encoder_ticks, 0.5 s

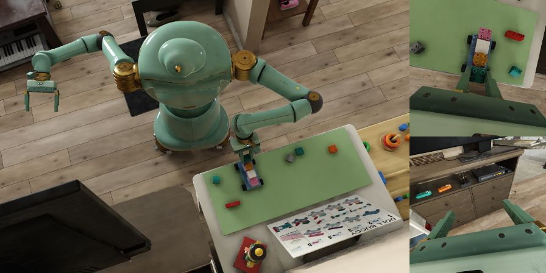R joints -47 17 93 107 -74 74 -86, 182 -641 155, 93 -12 -36, -9 -99 10, 110. L joints 112 55 -86 137 -147 117 54, 489 219 116, 39 9 -92, 21 -98 -1, 31. Torso joints 143. Base. Camera 937 5 1635, -35 3 -94, 11 99 -1
1508,2239,3102,3264,1211,2885,1072,110,3325,2673,1065,3607,377,3374,2658,31,143,0,0,2048

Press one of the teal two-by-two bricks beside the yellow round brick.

1508,2239,3102,3264,1211,2884,1073,110,3312,2674,1059,3602,366,3362,2660,0,143,0,0,2048
